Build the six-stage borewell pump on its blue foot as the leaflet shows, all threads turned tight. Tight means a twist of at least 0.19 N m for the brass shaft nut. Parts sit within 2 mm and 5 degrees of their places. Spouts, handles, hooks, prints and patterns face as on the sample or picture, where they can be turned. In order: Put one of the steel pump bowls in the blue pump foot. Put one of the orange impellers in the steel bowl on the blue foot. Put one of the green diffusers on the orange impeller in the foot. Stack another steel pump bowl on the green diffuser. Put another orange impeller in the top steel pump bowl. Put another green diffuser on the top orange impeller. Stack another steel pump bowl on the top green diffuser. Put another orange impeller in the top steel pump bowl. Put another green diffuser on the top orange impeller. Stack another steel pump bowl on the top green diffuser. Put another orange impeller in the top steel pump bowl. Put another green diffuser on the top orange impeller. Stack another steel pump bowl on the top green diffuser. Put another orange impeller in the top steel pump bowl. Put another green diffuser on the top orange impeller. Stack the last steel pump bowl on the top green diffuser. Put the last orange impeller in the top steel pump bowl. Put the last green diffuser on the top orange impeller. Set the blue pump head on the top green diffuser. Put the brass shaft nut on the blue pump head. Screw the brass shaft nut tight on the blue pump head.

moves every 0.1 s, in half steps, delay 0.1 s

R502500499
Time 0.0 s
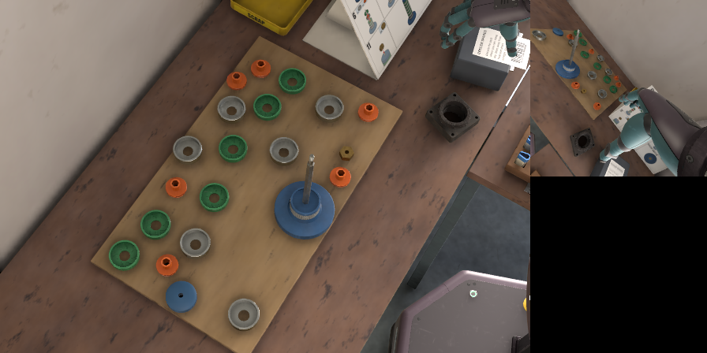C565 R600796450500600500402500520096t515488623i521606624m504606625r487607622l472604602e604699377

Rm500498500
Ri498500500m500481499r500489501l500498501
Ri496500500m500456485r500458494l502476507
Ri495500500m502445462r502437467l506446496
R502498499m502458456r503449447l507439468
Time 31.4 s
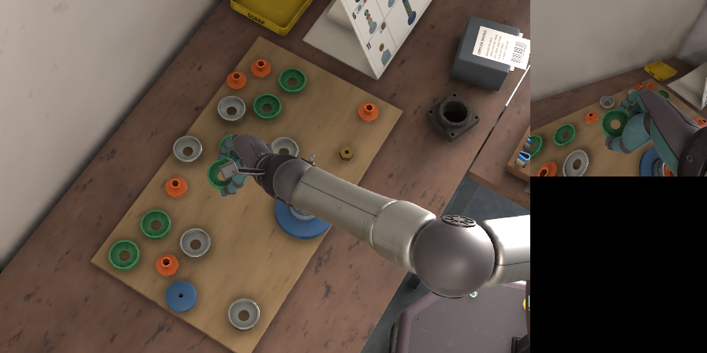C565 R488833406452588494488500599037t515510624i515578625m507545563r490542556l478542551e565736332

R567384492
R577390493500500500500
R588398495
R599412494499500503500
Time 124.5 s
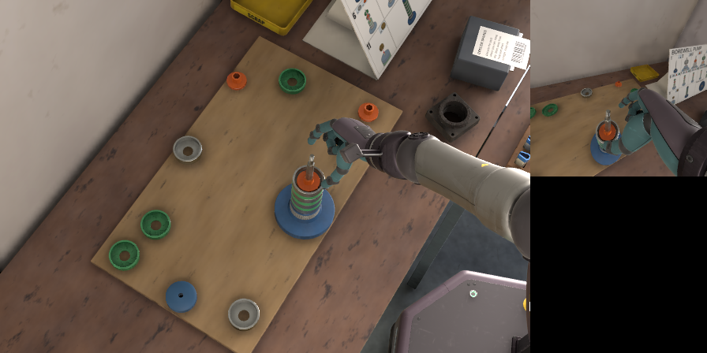C565 R530816404452587487474501597050t515502624i515591626m507543574r490541563l478540558e587709332

R391446491500490500500r500500502l501500501
R375484484502492499500
R368516482500492500500
R371544479501492502500r500499501l500499501
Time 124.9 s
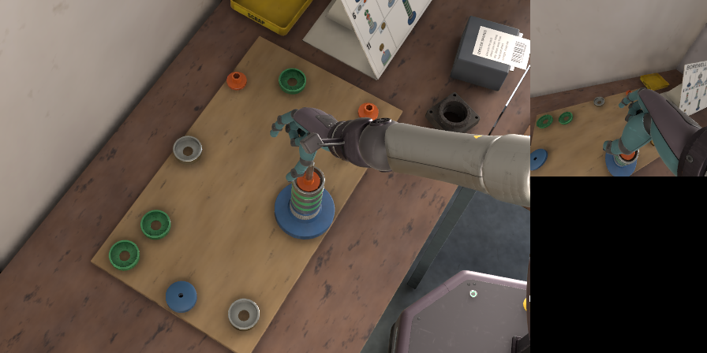C565 R511809402454587485469500595050t515502624i515591626m507543574r490541565l479540559e593702342

R374560480499492503500
R381574480
R387582481498494501500
R391588483500494500500
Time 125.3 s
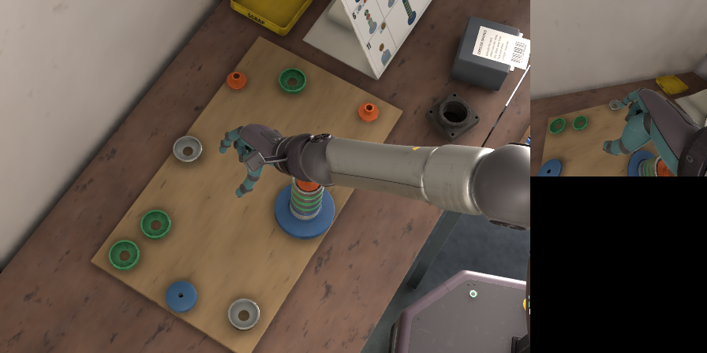C565 R490819399454587483465500594050t515502624i515591626m507543574r490540566l478539560e579713345

R395592486501494502500
R396596484499494503500
R400600487499494503500
R403604487498494501500
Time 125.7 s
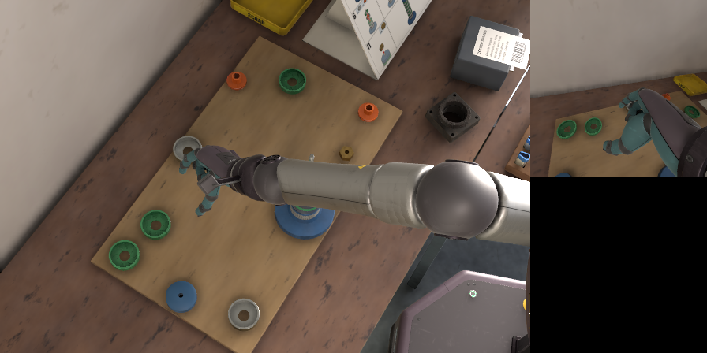C565 R471835396454587481461500592050t515502624i515591626m507543574r490540566l478539560e566729348

R410606490501494502500
R428602492501494502500e458620535
R448592494
R469572496
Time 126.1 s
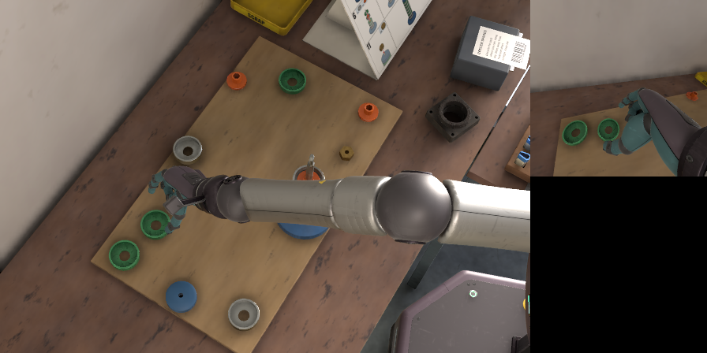C565 R456852394455587479458500591050t515502624i515591626m507543574r490540566l478539560e556749353

R486550500
R494528499
hold
hold
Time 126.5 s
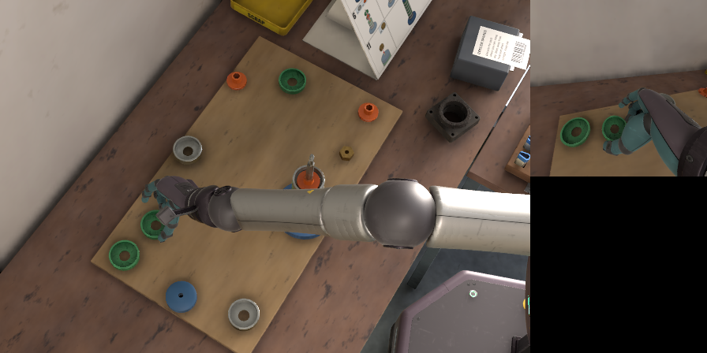C565 R453860394455587479458500591050t515502624i515591626m507543574r490540566l478539560e554760355

hold
R503498501
hold
R503506501t500506500i500497500
R504522502
R504534502i500497500
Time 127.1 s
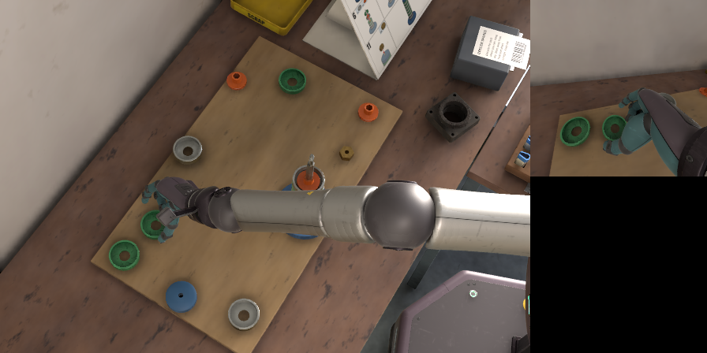C565 R453861394455587479458500591049t515503624i515591626m507543574r490540566l478539560e554761355

R503538501t500505500i500497500
R503530501t500505500i500496500
R503518501
R501508502t500504500i500496500
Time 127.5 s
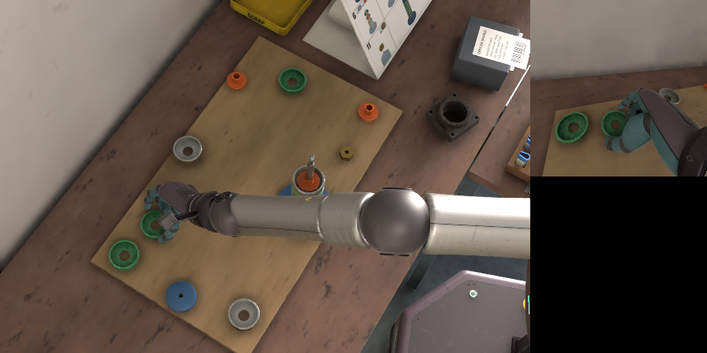C565 R453867394455587479458500591040t515510624i515586626m507543574r490540566l478539560e553766355

Ri500496500
Rt500498500i500501500
R504500502t500503500i500497500m500500499r500500499
Rt500508500i501493500m500500497r500500497l501501498
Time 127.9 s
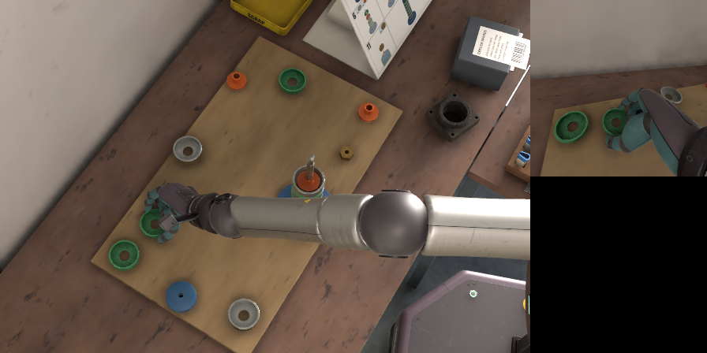C565 R453868394455587479458500591037t516512624i515584626m507543574r490540566l478539560e553767355

Rt500512499i501488499
Rm500500497r500500497l501501497
Rt500511499i500488499m500500497r500500497
Rt500512499m500500497r500500497l501500498
Rm500500497r500500497l500500498
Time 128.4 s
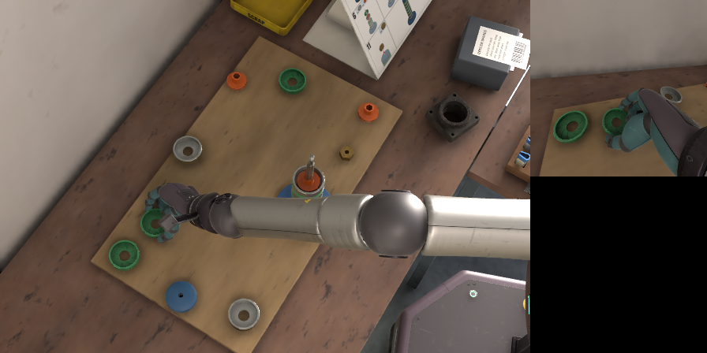C565 R453868394455587479458500591034t516514624i515582626m507543570r490540562l479540557e553768355

R503496501m500500497r500500497l500500498
R503484501
R506466501m500500497r500501497l500501498
R514434500
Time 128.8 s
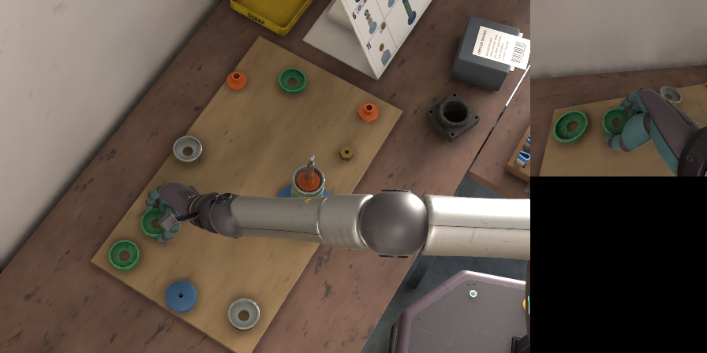C565 R453868394455587479458500591034t515514625i515582625m507544567r490540559l479540554e553767355

R527406501
R547390502m500501498r499501499l500501498
R565386505
R583390505
